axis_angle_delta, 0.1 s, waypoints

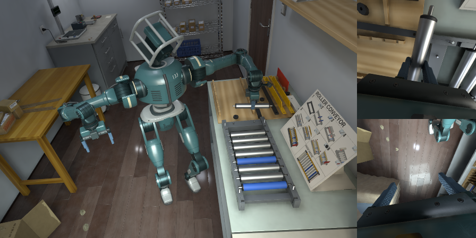R 278 -420 202, 0 0 -100, 0 100 0, 110. L 285 459 125, -10 6 -99, 86 -49 -12, 31. Base. Camera 1249 -288 972, -76 22 -61, 37 92 -12

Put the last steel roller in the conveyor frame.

right position: 0.0 0.0 0.0
left position: 4.3 -4.9 -0.2; rotation: 0.06 0.16 0.99 3.9; gripper: 0.0
base: 0.0 0.0 0.0
